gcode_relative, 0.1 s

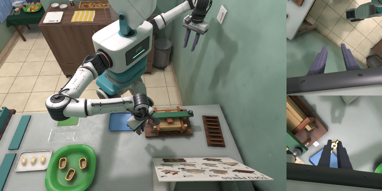R 408 -293 920, 0 -1 -100, -7 -100 1, 16. L 340 239 1111, 0 0 -100, -100 2 0, 41. Base. Camera 635 -567 1712, -37 47 -80, 77 64 2

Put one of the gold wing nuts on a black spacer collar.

T1 G91 G1 X-2.2 Y20.8 Z9.2 A0.0 B0.0 C0.6 S0.2
